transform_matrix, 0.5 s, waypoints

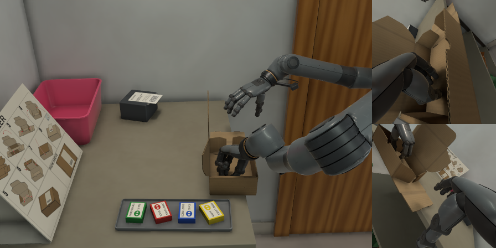R 529 -191 850, 31 21 -93, 59 73 36, 96, tips 17 -18 119, 30 111 120, 6 113 121, -19 112 118. L 520 126 801, 27 16 -95, -67 74 -6, 22, tips 17 -29 124, 26 -70 125, 6 -64 125, -13 -40 67. Base. Camera 314 1142 1577, 27 -82 -50, -95 -30 -3
right matrix: -0.749 0.585 0.312 0.529 0.654 0.728 0.206 -0.191 -0.106 0.358 -0.928 0.850; gripper: 0.096; thumb: 0.017 -0.018 0.119; index: 0.030 0.111 0.120; middle: 0.006 0.113 0.121; ring: -0.019 0.112 0.118
left matrix: -0.690 -0.673 0.269 0.520 -0.656 0.737 0.162 0.126 -0.307 -0.065 -0.949 0.801; gripper: 0.022; thumb: 0.017 -0.029 0.124; index: 0.026 -0.070 0.125; middle: 0.006 -0.064 0.125; ring: -0.013 -0.040 0.067
base: 0.000 0.000 0.000

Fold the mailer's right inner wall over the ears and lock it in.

right matrix: -0.483 0.786 0.386 0.493 0.874 0.458 0.161 -0.206 -0.050 0.415 -0.909 0.813; thumb: 0.017 -0.022 0.117; index: 0.030 0.115 0.119; middle: 0.006 0.116 0.120; ring: -0.019 0.115 0.116
left matrix: -0.700 -0.670 0.248 0.515 -0.649 0.741 0.173 0.129 -0.300 -0.040 -0.953 0.789; gripper: 0.006; thumb: 0.017 -0.030 0.123; index: 0.025 -0.058 0.124
